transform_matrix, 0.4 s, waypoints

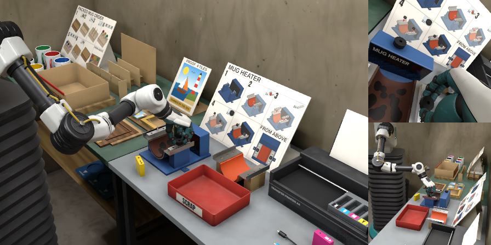R 409 -519 109, -1 -1 -100, 82 -57 0, 19, tips 16 30 124, 24 64 125, 6 64 125, -10 41 56, -22 42 51. Base. Camera -768 -1303 952, 74 48 -48, 54 -84 0
matrix: 0.566 0.824 -0.010 0.409 0.824 -0.566 -0.011 -0.519 -0.015 -0.002 -1.000 0.109; gripper: 0.019; thumb: 0.016 0.030 0.124; index: 0.024 0.064 0.125; middle: 0.006 0.064 0.125; ring: -0.010 0.041 0.056; little: -0.022 0.042 0.051
base: 0.000 0.000 0.000

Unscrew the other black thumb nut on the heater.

matrix: -0.038 0.999 -0.003 0.410 0.999 0.038 0.000 -0.519 0.000 -0.003 -1.000 0.109; gripper: 0.004; thumb: 0.016 0.047 0.118; index: 0.022 0.055 0.122; middle: 0.006 0.056 0.122; ring: -0.010 0.043 0.056
